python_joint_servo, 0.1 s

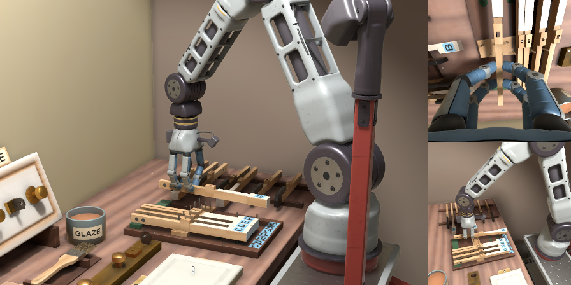R joints 21 23 119 0 39 -107, 728 -168 101, -1 0 -100, 8 100 0, 5, tips 19 -11 146, 18 11 147, -18 11 146, -18 -11 146. Torso joints 370. Camera 11 1376 708, 37 -89 -28, -92 -39 1
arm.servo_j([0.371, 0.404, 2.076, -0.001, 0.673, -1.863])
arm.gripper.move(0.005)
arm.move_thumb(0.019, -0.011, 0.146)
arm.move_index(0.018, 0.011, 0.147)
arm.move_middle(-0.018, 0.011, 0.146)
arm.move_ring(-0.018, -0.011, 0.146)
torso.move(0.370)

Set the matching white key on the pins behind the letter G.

arm.servo_j([0.318, 0.425, 2.058, -0.004, 0.670, -1.905])
arm.gripper.move(0.000)
arm.move_thumb(0.019, 0.007, 0.137)
arm.move_index(0.018, -0.015, 0.132)
arm.move_middle(-0.018, -0.015, 0.132)
arm.move_ring(-0.018, 0.015, 0.132)
